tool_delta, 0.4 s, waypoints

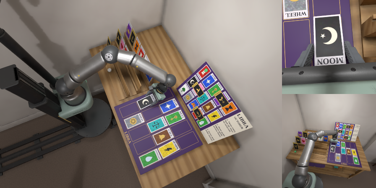R 58 1014 380, -48 85 -21, -40 0 92, 67. Camera 1860, 0 92 38, 100 0 0

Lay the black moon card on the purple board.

R490501511499499500498
